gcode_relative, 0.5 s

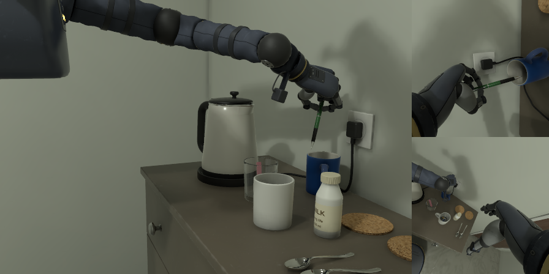R 385 -215 1461, 0 0 -100, 100 0 0, 96, tips 15 -12 123, 21 106 124, 4 106 125, -13 107 122, -28 104 102. L 718 35 1155, 44 60 -66, -80 59 0, 0, tips 18 -35 105, 20 -56 108, 7 -45 63, -10 -43 56, -22 -41 51. Camera 107 -774 1277, 35 92 -19, 93 -35 0

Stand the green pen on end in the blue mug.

T2 G91 G1 X4.4 Y0.1 Z1.5 A2.1 B-2.0 C-2.8 S0.5
T2 M100 (thumb) 0.2 4.2 2.5
T2 M100 (index) -0.6 -3.6 1.5
T2 M100 (middle) 0.0 -0.3 0.1
T2 M100 (little) 0.7 0.0 0.9
